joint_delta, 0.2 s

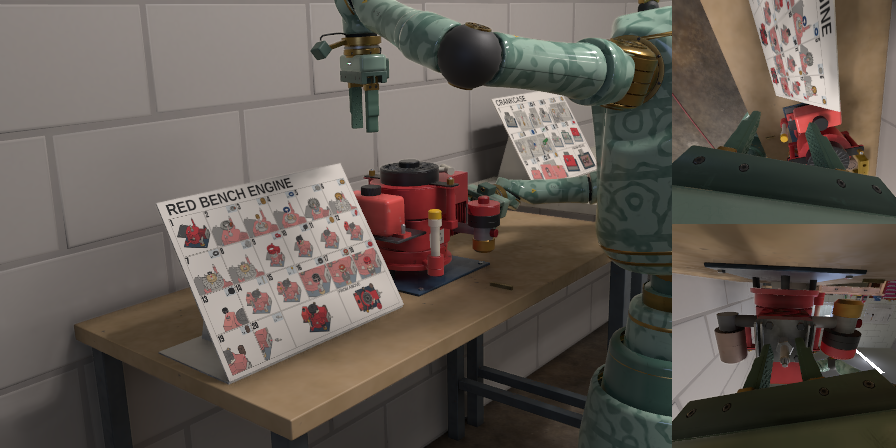R joints 23 20 -29 84 133 -65 90, 473 -20 861, 16 99 0, -95 16 -26, 32. L joints 116 66 -87 95 151 -137 -46, 470 403 1111, 0 0 -100, 79 -61 0, 64. Torso joints 303. Base. Camera -236 1563 1263, 54 -81 -24, -84 -55 -5

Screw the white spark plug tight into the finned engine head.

R479466552504455457265500 B500500500
